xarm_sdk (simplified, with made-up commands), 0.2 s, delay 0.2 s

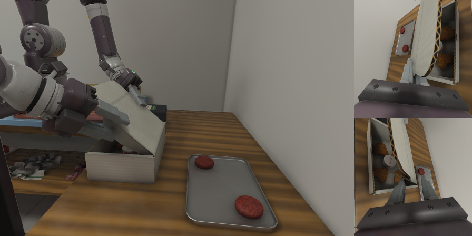R 414 -112 135, 61 59 -53, 67 -1 75, 42. L 415 91 133, 62 -56 -55, -66 0 -75, 9. Base. Camera 567 -493 284, -5 95 -30, 100 7 4
right.set_servo_cartesian([413.9, -112.0, 135.1, 125.5, -23.5, 118.3])
right.set_gripper_position(380)
left.set_servo_cartesian([415.4, 90.7, 132.6, -126.2, -21.7, -116.9])
left.set_gripper_position(77)
base.move(0.0, 0.0, 0.0)

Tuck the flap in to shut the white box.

right.set_servo_cartesian([413.7, -137.9, 164.0, 133.7, -25.1, 114.1])
right.set_gripper_position(593)
left.set_servo_cartesian([415.4, 90.3, 131.9, -126.2, -21.8, -116.9])
left.set_gripper_position(71)
base.move(0.0, -0.1, 0.0)
